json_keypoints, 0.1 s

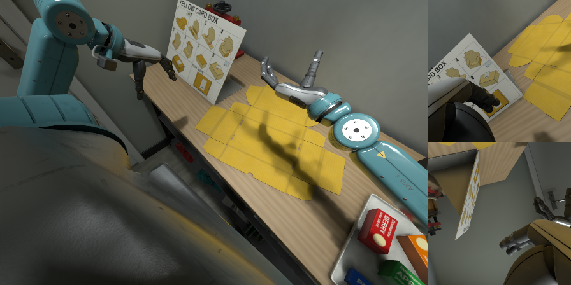R 560 168 1058, 73 57 39, -47 82 -32, 96, tips 15 -12 123, 21 106 124, 4 106 125. L 318 436 977, 0 0 -100, -100 0 0, 96, tips 15 12 123, 21 -106 124, 4 -106 125. Base. Head 43 58. Camera 144 47 1286, 39 36 -85, 68 -74 0
{"right": {"points": [472.3, 100.5, 1012.0, 586.9, 120.7, 1076.9, 532.5, 216.1, 1039.7], "thumb": [15.1, -12.1, 123.1], "index": [21.2, 105.7, 124.2], "middle": [4.0, 106.4, 125.3]}, "left": {"points": [318.2, 435.6, 1097.4, 260.2, 435.6, 977.4, 376.2, 435.6, 977.4], "thumb": [15.1, 12.0, 123.1], "index": [21.2, -105.6, 124.2], "middle": [4.1, -106.2, 125.3]}, "base": [0.0, 0.0, 0.000], "head": [0.745, 1.010]}

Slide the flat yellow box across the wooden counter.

{"right": {"points": [535.9, 84.7, 1029.5, 665.2, 52.8, 1031.3, 640.5, 164.2, 1051.9], "thumb": [15.0, -12.0, 123.1], "index": [21.2, 105.6, 124.3], "middle": [4.0, 106.3, 125.3]}, "base": [0.1, 0.0, 0.000]}
